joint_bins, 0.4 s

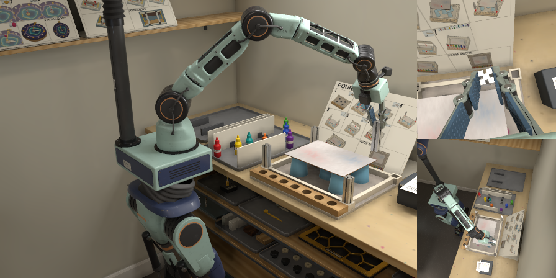R joints 41 42 5 74 25 45 -60, 639 -347 1085, 49 7 -87, 13 -99 0, 23. Torso joints 428. Base. Camera -726 -1227 1647, 55 75 -37, 80 -60 -4

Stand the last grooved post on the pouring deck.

134 166 122 86 129 128 136 21 128 128 128 128
